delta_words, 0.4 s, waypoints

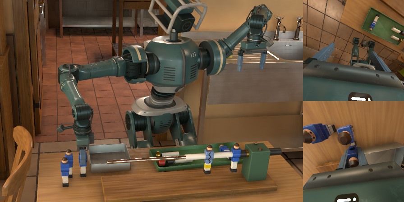R -231 909 1520, 1 100 -1, -19 1 98, 24. L 476 612 1885, 0 100 0, -91 0 -41, 110. Base. Camera 984, 2 39 92, 100 -5 0

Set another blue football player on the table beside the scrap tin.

R right 0 open 18 L right 0 B500500500
